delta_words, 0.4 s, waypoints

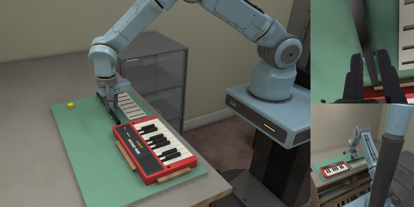R -157 468 797, 0 100 0, 89 0 46, 18. Base. Camera 514, 0 49 87, 100 0 0

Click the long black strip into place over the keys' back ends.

R right 1 down 14 near 1 B500500500
